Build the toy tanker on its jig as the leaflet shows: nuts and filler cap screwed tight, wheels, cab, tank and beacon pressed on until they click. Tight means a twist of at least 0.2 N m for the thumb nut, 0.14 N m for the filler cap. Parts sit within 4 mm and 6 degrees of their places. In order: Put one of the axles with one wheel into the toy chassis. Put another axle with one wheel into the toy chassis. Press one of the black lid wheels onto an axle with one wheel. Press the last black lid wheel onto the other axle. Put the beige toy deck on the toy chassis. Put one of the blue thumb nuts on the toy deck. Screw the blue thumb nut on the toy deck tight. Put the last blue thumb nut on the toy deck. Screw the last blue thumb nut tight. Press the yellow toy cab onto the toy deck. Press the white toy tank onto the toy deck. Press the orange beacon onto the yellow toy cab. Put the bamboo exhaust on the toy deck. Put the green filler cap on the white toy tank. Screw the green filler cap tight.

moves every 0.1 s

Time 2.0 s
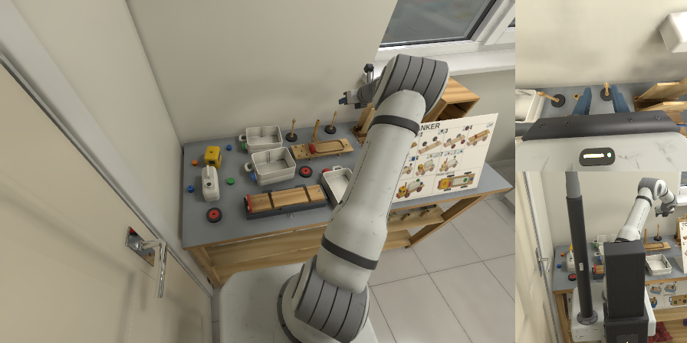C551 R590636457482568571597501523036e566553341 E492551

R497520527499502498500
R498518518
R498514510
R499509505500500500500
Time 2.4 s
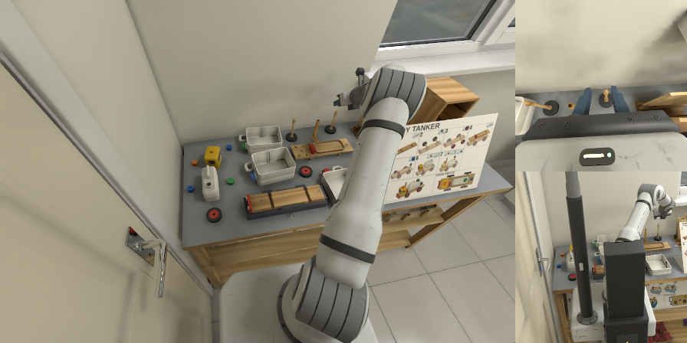C551 R589645466484569570598500522036e565563348 E492551

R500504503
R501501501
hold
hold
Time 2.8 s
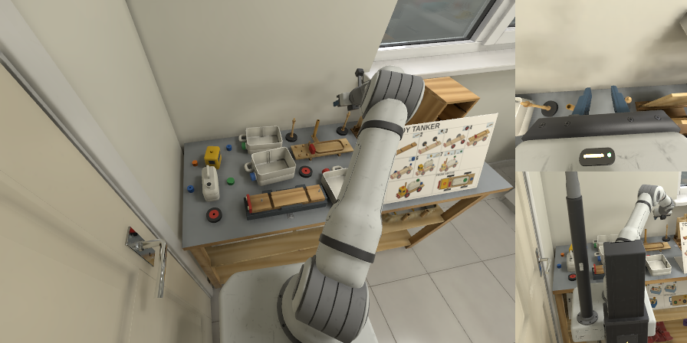C551 R589646467484569570598500522036e566564349 E492551

R500500500
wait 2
R509496496499505500500
R518492493497511500500
R523490492497513500500
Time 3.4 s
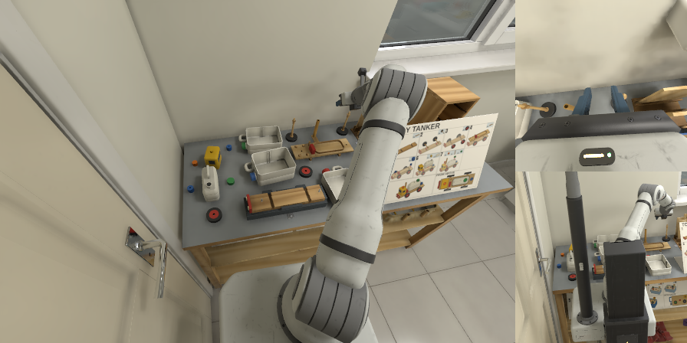C551 R593644465490571570599500514036e566562348 E492551

R523492493497513500500
R519497495497512499500
R515501498497509499500
R508506501498505500500
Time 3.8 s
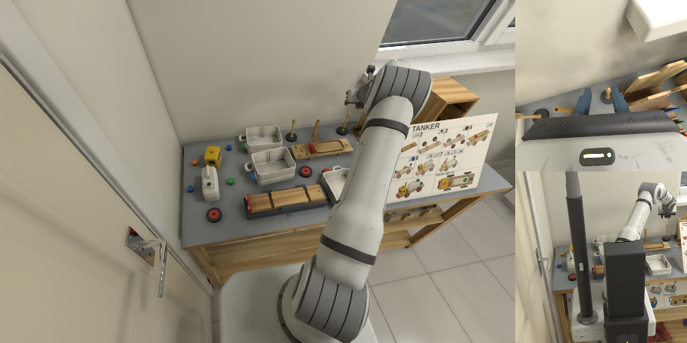C551 R601642463501574568600500498036e566561347 E492551

R504510503
R501508502
R500503501
hold
